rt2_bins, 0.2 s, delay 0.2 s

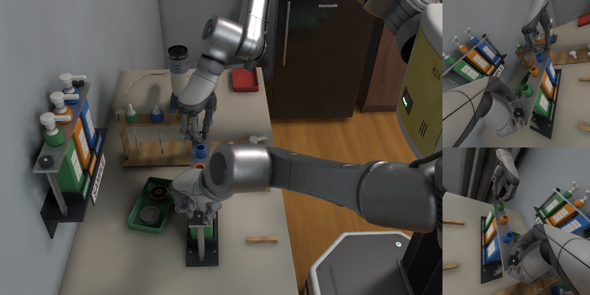R 620 -25 957, -1 -1 -100, 63 77 -2, 18, tips 16 34 134, 26 68 135, 7 67 135, -11 45 61. L 618 231 957, 0 0 -100, -76 66 0, 17, tips 16 -35 134, 26 -68 135, 7 -68 135, -11 -46 60. Base. Camera 575 807 1638, 0 -75 -66, -100 2 -2

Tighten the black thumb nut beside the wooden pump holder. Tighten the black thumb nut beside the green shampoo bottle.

0 128 128 128 128 129 77 249 128 127 128 128 128 128 128 128 128 128 128 128 129 129 128 129 129 76 249 128 127 128 128 128 128 128 128 128 128 128 128 128 128 128
